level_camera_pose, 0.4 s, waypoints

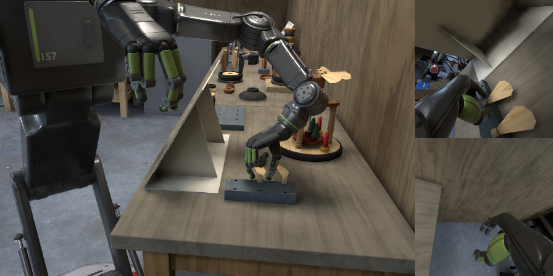R -77 144 534, 1 100 0, 75 0 -67, 45, tips 15 17 124, 24 77 126, 6 77 125, -10 40 66, -22 40 59. L 137 418 825, -3 98 -19, 99 0 -12, 14, tips 15 -26 125, 15 -67 125, 6 -43 74, -10 -40 66, -21 -39 59. Base. Camera 464, 0 36 93, 100 -1 0
R481536384501600500575500433045t500500500i500500500m500500500r500500500l500500500 L534604456497598481599500488014t500500500i500500500m500500500r500500500l500500500 B500500500

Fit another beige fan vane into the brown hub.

R481536383501600500575500433045m500499500 L534604456498598481599500488006t500494500i500505500
